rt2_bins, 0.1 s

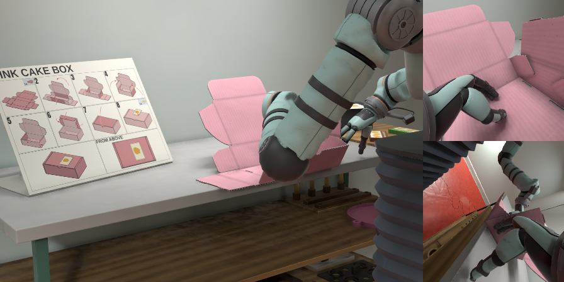R 424 -78 27, 31 17 -94, -7 98 16, 81, tips 13 -11 103, 18 89 104, 2 87 105. L 479 86 20, -1 -50 -87, -100 1 1, 29, tips 13 -19 104, 18 -59 106, 4 -62 106. Base. Camera -718 1144 385, 81 -56 -20, -57 -82 -2

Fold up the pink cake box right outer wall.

0 132 130 129 130 136 128 0 128 128 128 128 128 128 128 128 128 128 128 128 128 128 128 152 128 128 128 128 128 128 128 129 128 128 128 128
